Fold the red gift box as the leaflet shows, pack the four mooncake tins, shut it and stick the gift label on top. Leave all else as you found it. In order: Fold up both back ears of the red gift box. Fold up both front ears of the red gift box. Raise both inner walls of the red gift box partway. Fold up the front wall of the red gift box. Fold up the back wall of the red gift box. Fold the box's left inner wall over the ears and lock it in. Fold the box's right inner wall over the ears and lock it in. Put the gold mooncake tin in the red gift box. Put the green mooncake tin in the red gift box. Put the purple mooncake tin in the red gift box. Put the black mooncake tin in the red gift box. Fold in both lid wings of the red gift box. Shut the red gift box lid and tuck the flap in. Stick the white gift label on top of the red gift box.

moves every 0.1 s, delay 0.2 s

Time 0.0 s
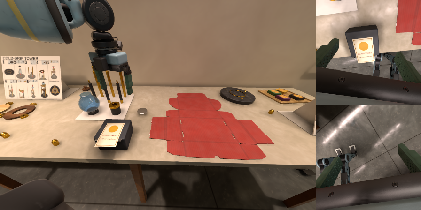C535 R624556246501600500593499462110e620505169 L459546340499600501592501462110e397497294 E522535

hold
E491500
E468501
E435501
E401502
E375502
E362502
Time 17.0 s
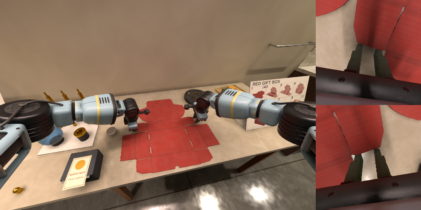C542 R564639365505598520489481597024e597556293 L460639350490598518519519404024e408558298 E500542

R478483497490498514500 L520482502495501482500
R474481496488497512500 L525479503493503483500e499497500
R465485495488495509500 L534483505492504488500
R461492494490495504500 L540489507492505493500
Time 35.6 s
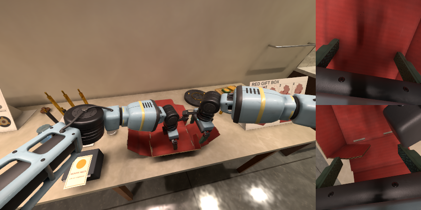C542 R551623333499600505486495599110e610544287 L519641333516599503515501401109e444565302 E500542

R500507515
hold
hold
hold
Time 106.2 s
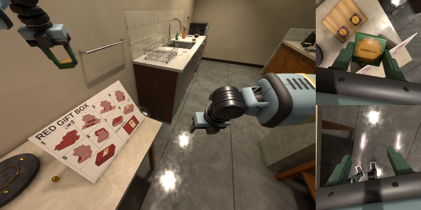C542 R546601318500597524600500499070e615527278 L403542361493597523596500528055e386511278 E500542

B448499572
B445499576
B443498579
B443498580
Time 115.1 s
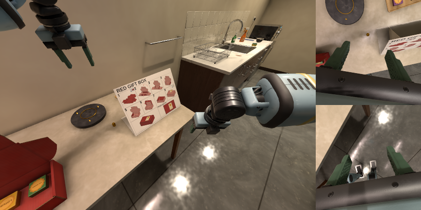C542 R546601318500597524600500499070e613527278 L421541355493597523596500529070e386508272 E500542

B547486436
B541487445
B534490455
B526493465
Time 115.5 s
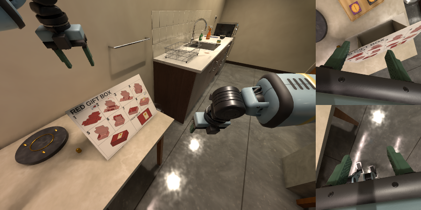C542 R546601318500597524600500499070e616527277 L421541355493597523596500529070e389508278 E500542

B517496477
hold
L499499497
hold
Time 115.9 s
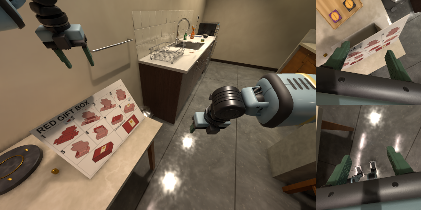C542 R546601318500597524600500499070e615527277 L421541355493597523596500529070e388508278 E500542

hold
hold
hold
hold
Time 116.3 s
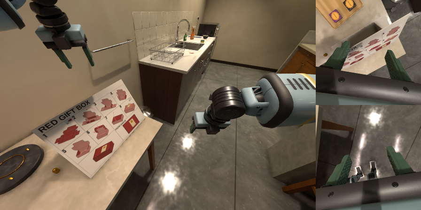C542 R546601318500597525600500499070e616528278 L422541355493597523596500529070e389508279 E500542

hold
hold
hold
L487518499500505500500
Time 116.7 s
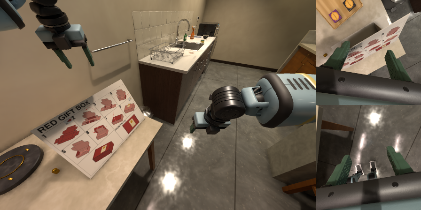C542 R546601318500597524600500499070e616528278 L421541355493597523596500529070e389508279 E500542

L474536498500510500500
L467546497500513500500
L468543497500513500500e474522486
L469543497500513500500
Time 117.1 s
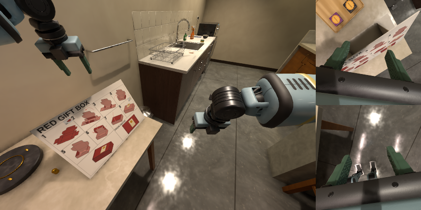C542 R546601318500597524600500499070e615528278 L414551355495597524598500520070e383513277 E500542

L470542498500513500500
L470544497500513500500
L469543498500512500500
L469543497500512499500e486521489
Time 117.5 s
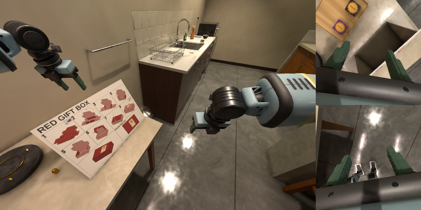C542 R546601318500597524600500499070e615528278 L401570354500597524600500500070e372523271 E500542

L469543497500512499500e488517488
L469543497500512500500
L469543498501513500500
L468544498501513500500
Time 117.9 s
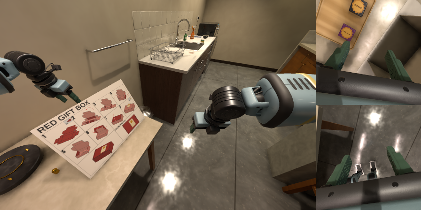C542 R546601318500597524600500499070e616528278 L388588353505597523598500482070e366532266 E500542

L469543498500512500500
L470542497500512501500
L471540497501512501500
L481525498501508500500e501507503
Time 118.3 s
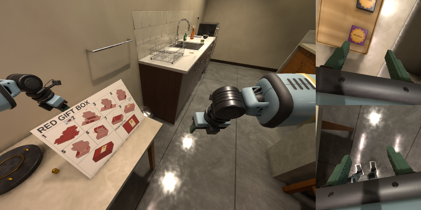C542 R546601318500597524600500499070e616527278 L374607352509597522593499464070e364541264 E500542

L493509500e501500502
Le501498502
hold
hold
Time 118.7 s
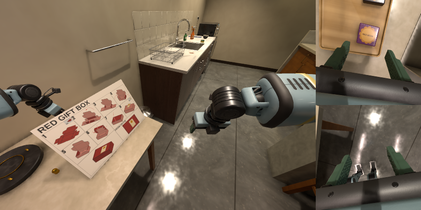C542 R546601318500597525600500499070e616527278 L368616352511597522589500455070e364545265 E500542

L502521505
L504538510
L504543511
L503535510
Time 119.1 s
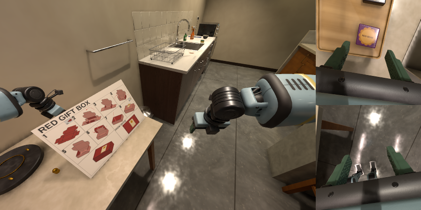C542 R546602319500597525600500499070e615528279 L368622353511597522589500455070e365546266 E500542

L503528507
L502522505
L501512503
L500504501
